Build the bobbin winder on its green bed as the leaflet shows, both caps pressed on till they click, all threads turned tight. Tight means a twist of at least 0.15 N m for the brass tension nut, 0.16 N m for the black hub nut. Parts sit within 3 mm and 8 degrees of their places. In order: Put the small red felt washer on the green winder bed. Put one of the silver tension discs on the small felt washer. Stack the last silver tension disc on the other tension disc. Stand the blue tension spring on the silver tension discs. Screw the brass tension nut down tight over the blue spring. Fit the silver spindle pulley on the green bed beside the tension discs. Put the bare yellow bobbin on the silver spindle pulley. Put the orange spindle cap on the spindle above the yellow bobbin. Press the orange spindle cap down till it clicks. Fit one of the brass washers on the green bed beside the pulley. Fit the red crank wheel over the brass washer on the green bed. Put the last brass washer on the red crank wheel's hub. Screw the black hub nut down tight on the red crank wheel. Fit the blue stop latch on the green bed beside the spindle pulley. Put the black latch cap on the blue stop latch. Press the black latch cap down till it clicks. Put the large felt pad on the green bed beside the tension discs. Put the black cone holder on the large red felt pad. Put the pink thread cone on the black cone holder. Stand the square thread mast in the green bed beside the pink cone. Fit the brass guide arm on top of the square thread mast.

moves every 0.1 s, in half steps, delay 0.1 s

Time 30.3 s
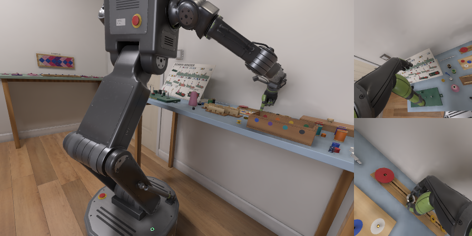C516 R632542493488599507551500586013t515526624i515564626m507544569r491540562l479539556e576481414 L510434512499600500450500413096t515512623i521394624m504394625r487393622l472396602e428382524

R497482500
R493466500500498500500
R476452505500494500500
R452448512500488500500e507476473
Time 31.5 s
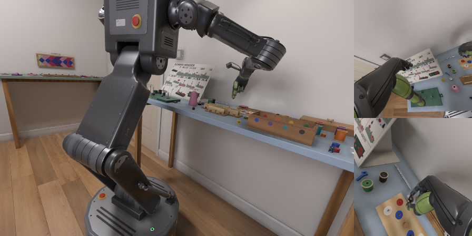C516 R586528506487599503519500598013t515526624i515564626m507544567r490541560l479540555e577476405 L510434512499600500450500413096t515512623i521394624m504394625r487393622l472396602e428382524

R375492539500470500500
R374490537501470502500
R375490536500470503500
R375492536498470501500
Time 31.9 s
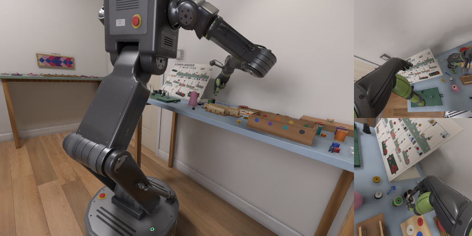C516 R559526513487599500497500600013t515526624i515564626m507544567r490541560l479540555e575483413 L510434512499600500450500413096t515512623i521394624m504394625r487393622l472396602e429382524

R375492536500470500500
R375492536500470500500
R375490536501470502500
R375490536501472502500
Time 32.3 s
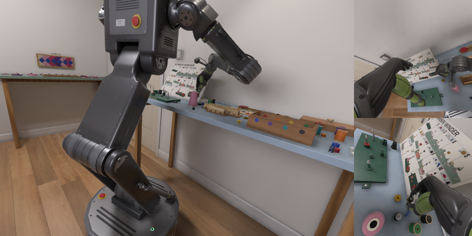C516 R532525521487599497475500597013t515526624i515564626m507544567r490541560l479540555e571491427 L510434512499600500450500413096t515512623i521394624m504394625r487393622l472396602e429382524

R375492536500472500500
R375492536500472500500e459514589
R375492536500472500500
R375492536500474500500
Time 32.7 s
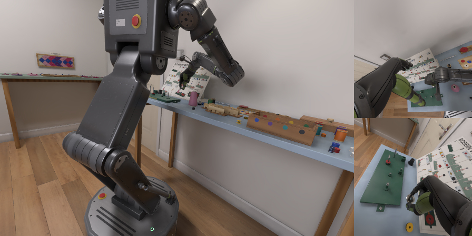C516 R505523528488599494454500589013t515526624i515564626m507544567r490541560l479540555e562496446 L510434512499600500450500413096t515512623i521394624m504394625r487393622l472396602e429382524

R375492536502474499500
R377490535503476500500
R386494531501478502500
R398496527501480502500
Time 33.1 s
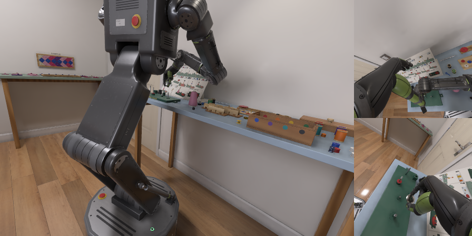C516 R478522536489599492438500579013t515526624i515564626m507544567r490541560l479540555e548497465 L510434512499600500450500413096t515512623i521394624m504394625r487393622l472396602e429382524

R415498522500484500500
R431504518500488500500
R452510512503492500500
R472514506503496500500
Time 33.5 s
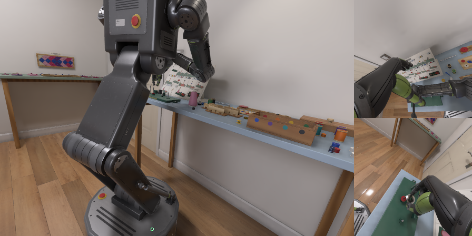C516 R461523541490599490429500571013t515526624i515564626m507544567r490541560l479540555e535496476 L510434512499600500450500413096t515512623i521394624m504394625r487393622l472396602e429382524

R488510501
R497504500
hold
hold
